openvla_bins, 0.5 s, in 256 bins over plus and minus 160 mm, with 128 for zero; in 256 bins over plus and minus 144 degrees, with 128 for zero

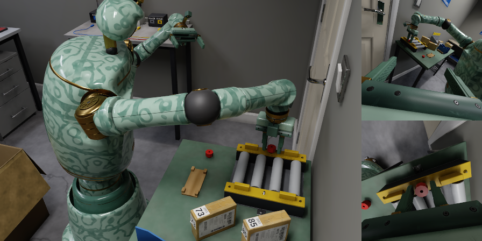R 302 91 1075, 5 83 56, 90 21 -38, 37. L 39 -326 1409, 28 66 -70, -94 6 -32, 110. Base. Camera 760, -4 -83 -56

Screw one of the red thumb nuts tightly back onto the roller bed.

128 128 128 125 82 97 87 128 128 128 128 128 128 255 128 128 128
